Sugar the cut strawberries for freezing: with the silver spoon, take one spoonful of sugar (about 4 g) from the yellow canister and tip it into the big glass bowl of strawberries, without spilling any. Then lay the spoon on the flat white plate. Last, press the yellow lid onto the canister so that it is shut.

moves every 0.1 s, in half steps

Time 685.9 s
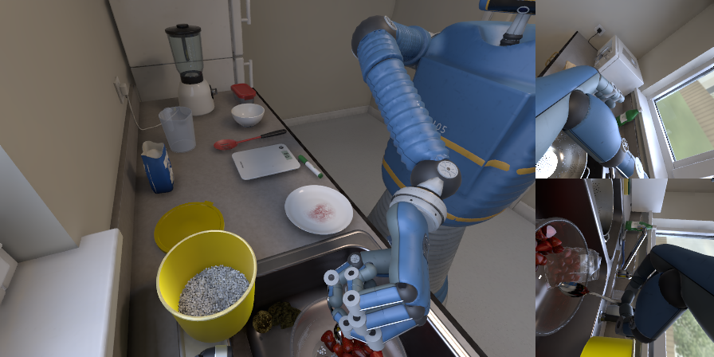C540 R525614303415550486509489401000t530560676i534586678m511570610r482566598e568536445 L574549239411518457454485588153t526517696i537333698m507332700r478331694e720559280

hold
R495486513498506493500
R486474523498510485500
R476456537496518474500
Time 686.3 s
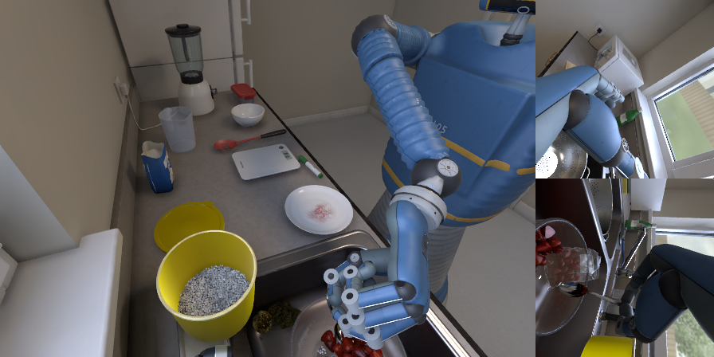C540 R524614304416552488507488401000t530560676i534586678m511570610r482566597e568536446 L574550239411518457454485588153t526517696i537333698m507332700r478331694e720559280

R467444547495522466500
R465438555494526461500
R462438560492528459500e472482536
R466444568492530459500
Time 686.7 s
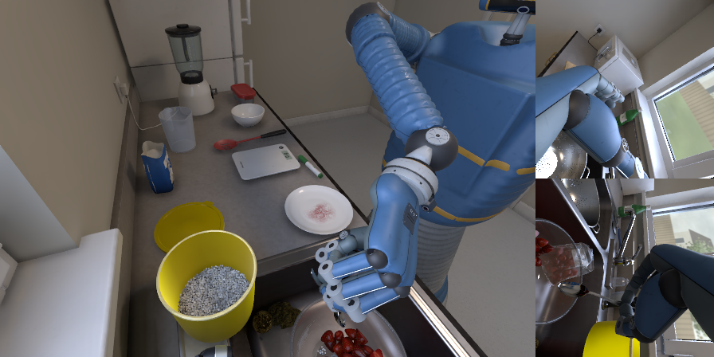C540 R520606311426567495493485401000t530560676i534586678m511570610r482566597e564529452 L574549240411518457455485588153t526517696i537333698m507332700r478331694e720559280

R470454577490530458500
R477468587490532460500
R487482598487534462500e458492557
R496500611486536465500e454498565
